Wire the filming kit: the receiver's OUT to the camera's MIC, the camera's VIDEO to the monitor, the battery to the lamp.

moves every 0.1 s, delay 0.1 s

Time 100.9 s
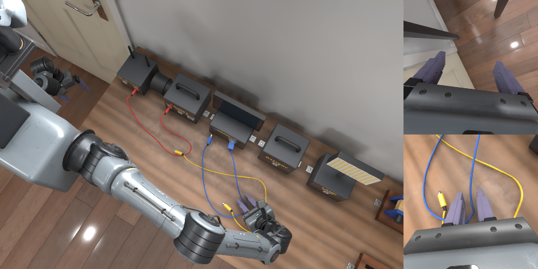C573 R536804280460568562584500554026e499699248 L363840398530594487411523461094e321802323

R499500500500500500474
hold
R500500500
hold
hold
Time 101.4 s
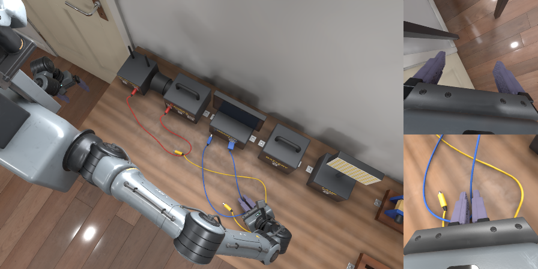C573 R536803280460568562584500554002e499699248 L363840398530594487411523461094e321802323

hold
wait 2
R500486503500502500500
R500471507500504500500
R503463510500506499500e481473493
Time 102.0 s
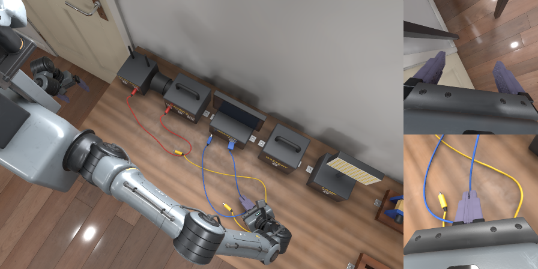C573 R536799281462568563585500552002e496694247 L363840398530594487411523461094e321802323

R505461515500507500500e480475492
R510464521499508500500
R516471525499510500500
R523485528499511499500
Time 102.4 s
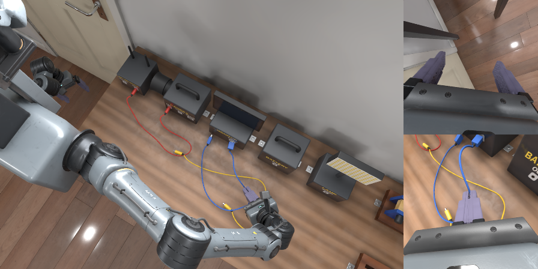C573 R540783288470569566591500542002e489685245 L363840398530594487411523461094e321802323

R526501526499510499500
R520518515499507499500
R512530503
R508534496
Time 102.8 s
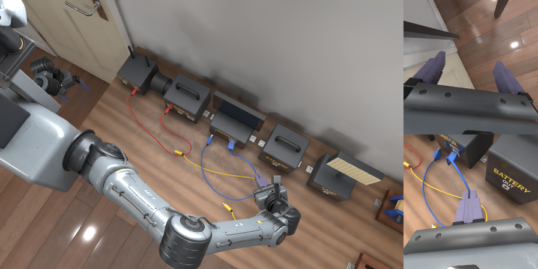C573 R549786297479570568595499530002e494691246 L363840398530594487411523461094e321802323

R507531495
R506528496
R505525496
R503515497
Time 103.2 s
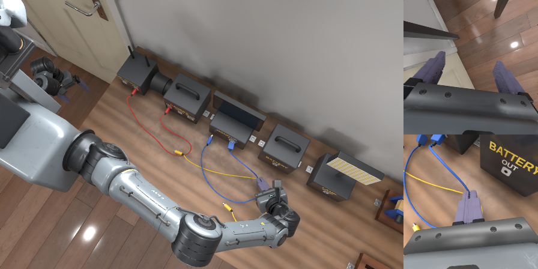C573 R552800295479570568595499530002e499700247 L363840398530594487411523461094e321802323

hold
hold
hold
R500500500500500500520
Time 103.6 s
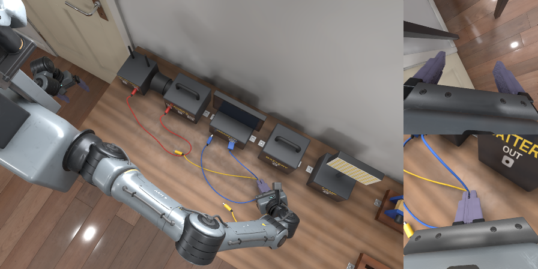C573 R553802294479570568595499530002e499701247 L363840398530594487411523461094e321802323

hold
hold
hold
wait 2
R500498500
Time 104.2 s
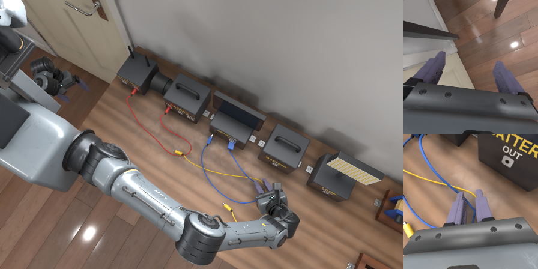C573 R553802294479570568595499530022e499701247 L363840398530594487411523461094e321802323

R499488498
R499477496
R498470495500501500500
R495470497500502501516
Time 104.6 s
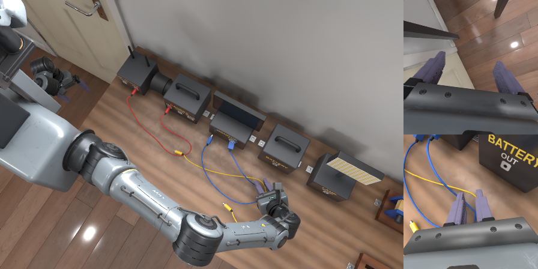C573 R552795293479570568595499530022e496695246 L363840398530594487411523461094e321802323

R488477505502507501500
R481487514504512501500
R476495519504515501500e475488481
R475498522504516501500
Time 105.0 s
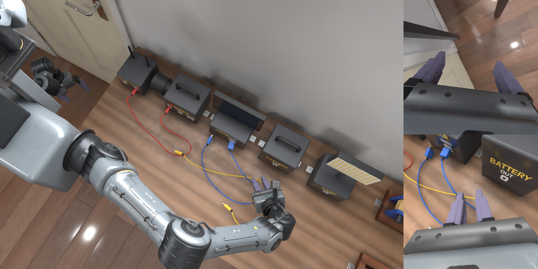C573 R546787297488568573599499517031e487688240 L363840398530594487411523461094e321802323

R476499522504517500500
R476500522504517500500
R475500521505516500500
R476499521505516499500
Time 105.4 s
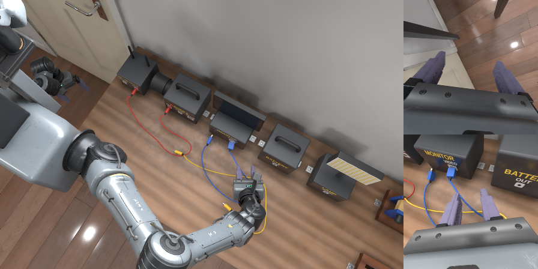C573 R535786307507563577600499491038e477684235 L363840398530594487411523461094e321802323

R476499521504517499500
R476499520504516499500
R480500517503513499500
R485500512502510499500
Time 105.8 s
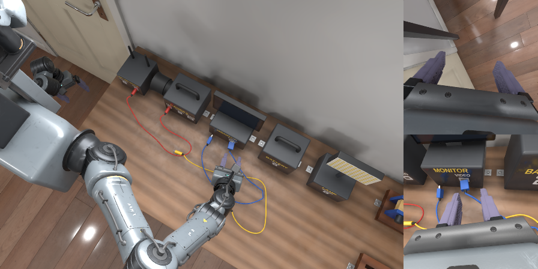C573 R525786316527558577594499467038e472684232 L363840398530595487411523461094e321802323

R493499506502506500500
R498500502
hold
R500500500
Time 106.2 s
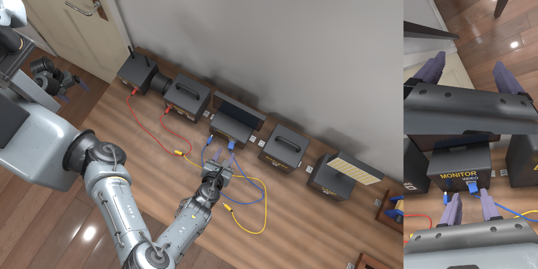C573 R522786318533556576592500460038e472685231 L363840398530594487411523461094e321802323

R500500500
L500499500
L500497500
R500501500e503500499 L500494500e500495500
Re506499499 L500492500e501491500
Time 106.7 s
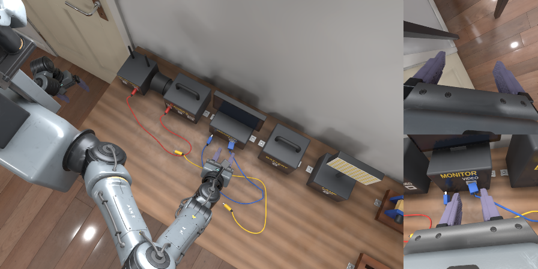C573 R522786318533556576592500460038e472685231 L363839398530595487411523461094e320801323

Re508498500 L500491500e501489500
Re509497501 L500490500e500489500
Re510497501 L500487500e500487500
Re511497501 L500485500e500485500
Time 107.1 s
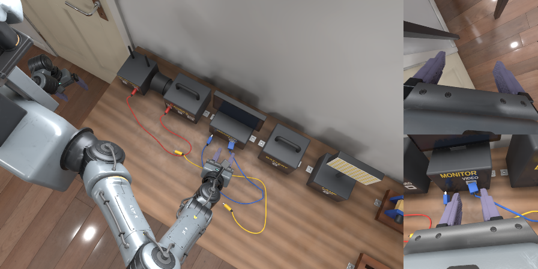C573 R522786318533556576592500460038e476683231 L363834398530594487411523461094e320796323

Re512496501 L500484500e501483500
Re512496502 L500483500e501482500
Re513496503 L500482500e501481500
Re514496504 L500480500e500480500
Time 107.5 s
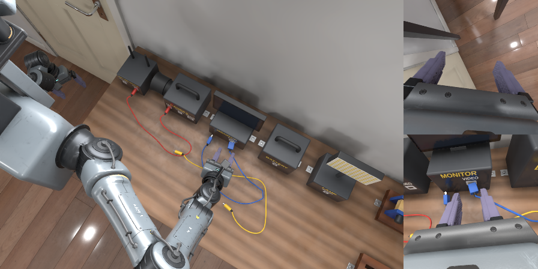C573 R522786318533556576592500460038e482682232 L363827398530594487411523461094e320788323

R500501500e514496504 L500479500e500479500
Re513496505 L500479500e500479500
Re513496506 L500479500e500480500
Re512496506 L500478500e499481501
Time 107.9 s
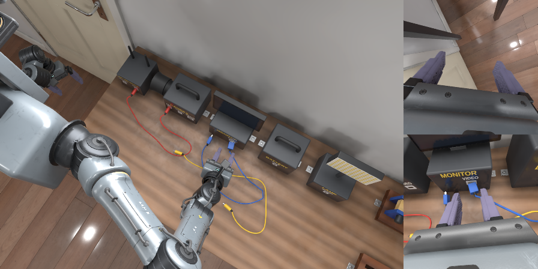C573 R522786318533556576592500460038e488680234 L363817398530595487411523461094e320779323

Re512496506 L500478500e498481501
Re512496507 L500479500e499480501
Re512496508 L500479500e500480500
Re512496509 L500479500e500480500
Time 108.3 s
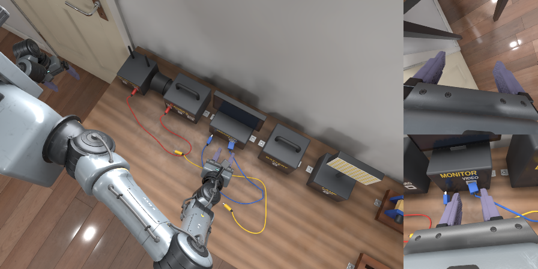C573 R522786318533556576592500460038e493678237 L363808398530595487411523461094e320770324

R500500500e512496510 L500480500e500480500
Re512496510 L500481500e501479499
Re512496511 L500483500e502479499
Re511496512 L500485500e503479498
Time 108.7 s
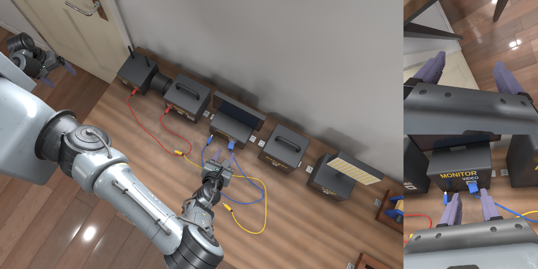C573 R522786319533556576592500460038e498676241 L363799398530594487411523461094e320761324

Re510497511 L500486500e502482499
R500499500e507497509 L500487500e500486500
Re505497507 L500489500e499489500
L500491500e500491500
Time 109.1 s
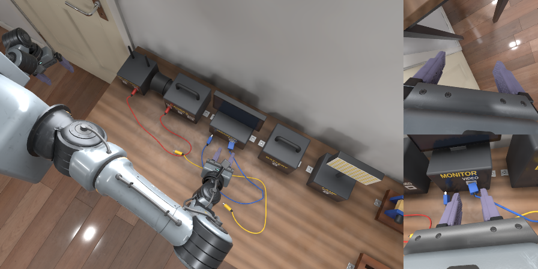C573 R522786319533556576592500460038e502675246 L363793398530594487411523461094e321754323

L500493500e500494500
L500494500e500496500
Le500497500
hold
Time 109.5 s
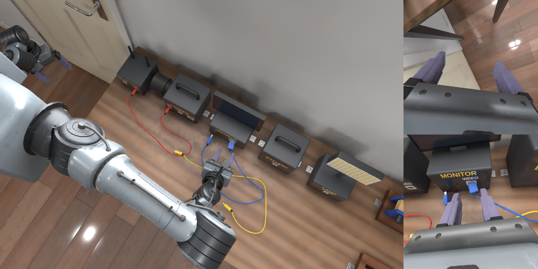C573 R522786318533556576592500460038e503675247 L363790398530594487411523461094e321752323

hold
hold
R504504506500496500494
R509508513500492500500
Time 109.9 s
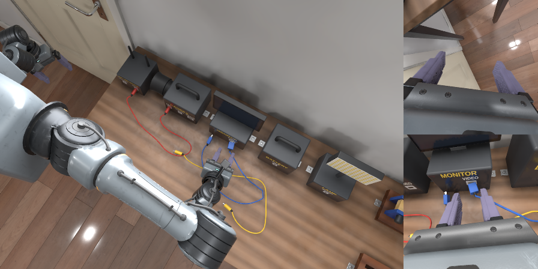C573 R522787319531556577593500462038e504676248 L363790398530594487411523461094e321752323

R511510516500491500500
R510512515500492500500
R507512512500495500500
R503510509
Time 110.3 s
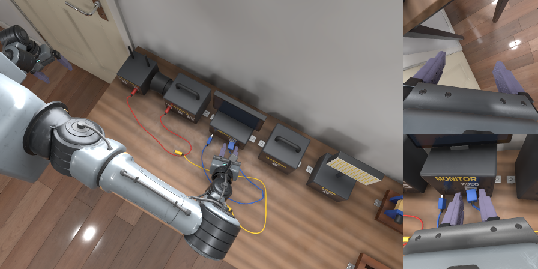C573 R527792326522556580596500473032e506680253 L363790398530594487411523461094e321752323

R501506505
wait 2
R500499500500500500468
hold
R500500500
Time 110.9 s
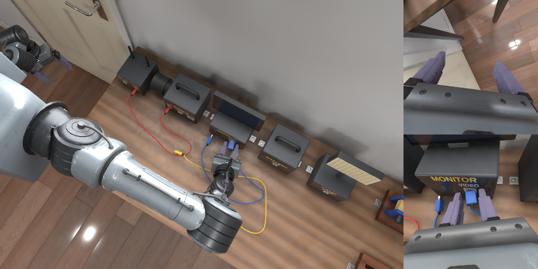C573 R527793327522556580596500473032e507682254 L363790398530594487411523461094e321752323

hold
hold
hold
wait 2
R499500500499502500500
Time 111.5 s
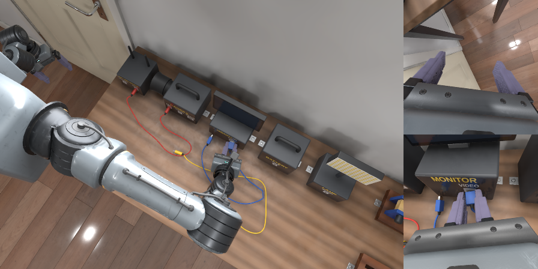C573 R527794327522556580596500473020e507682254 L363790398530594487411523461094e321752323

R499500500499506500500
R499500500500508500500
R499500500500508500500
R499500500500509500500
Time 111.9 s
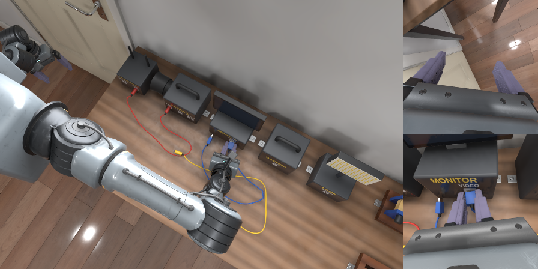C573 R526793327530556577593500465020e507682255 L363790398530595487411523461094e321752323

R499500500500509500500
R499500501500509500500
R499500501500508500500
R500500501500505500500
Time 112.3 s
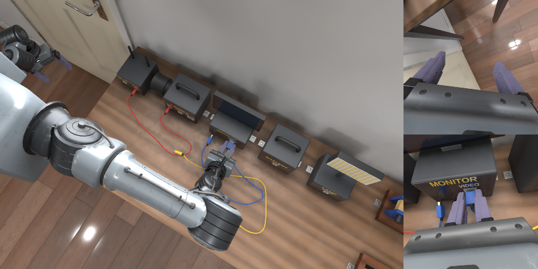C573 R526793327540556572588499452020e508684256 L363790398530595487411523461094e321752323

R501500502
R502500503
R503499504
hold
